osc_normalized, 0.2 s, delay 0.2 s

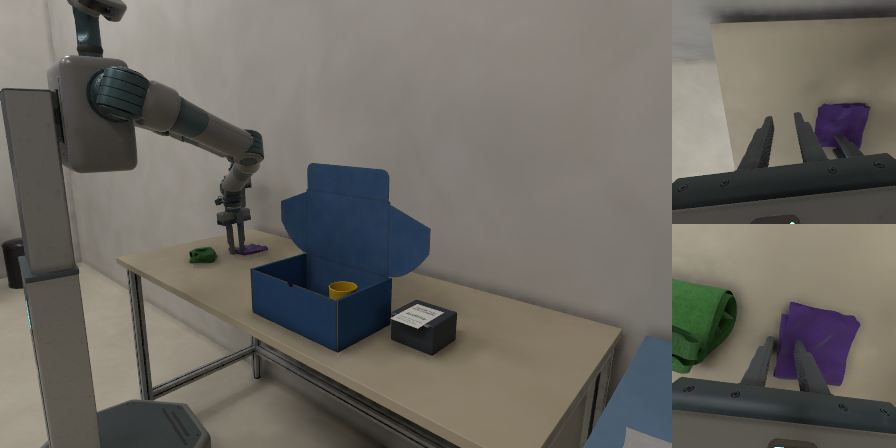R 542 164 14, 5 1 -100, 99 12 6, 34. L 635 325 127, 0 0 -100, 26 -96 0, 34. Base. Camera -223 -1454 528, 60 76 -23, 78 -62 0

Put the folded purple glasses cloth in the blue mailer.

[0.012, 0.005, 0.000, -0.006, -0.013, 0.002, 0.59, 0.000, 0.000, 0.000, 0.000, 0.000, 0.000, 0.46, 0.000, 0.000, 0.000]
